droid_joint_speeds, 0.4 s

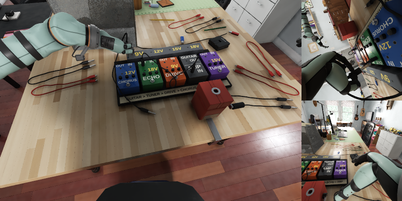R joints 97 131 -80 124 -67 44 -154, 440 -373 270, 18 62 -76, 96 -27 0, 81, tips 13 -10 103, 18 89 104, 3 90 105. L joints 78 59 -58 93 -71 40 58, 627 67 160, 74 -42 -52, 50 87 1, 4, tips 15 -27 91, 16 -48 92, 5 -38 52. Torso joints 163. Base. Head -1 44. Camera 192 -3 473, 54 -2 -84, -2 -100 0

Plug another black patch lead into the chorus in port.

[0.00, 0.00, 0.00, 0.00, 0.00, 0.00, 0.00, 0.00, 0.000, 0.000, 0.000, 0.000, 0.000, 0.000, 0.000, 0.000, 0.000, -0.16, -0.08, 0.04, -0.09, 0.07, -0.02, -0.22, 1.00, 0.000, 0.000, 0.000, 0.000, 0.000, 0.000, 0.000, 0.000, 0.000, 0.000, 0.000, 0.000, 0.000, 0.00, 0.00]
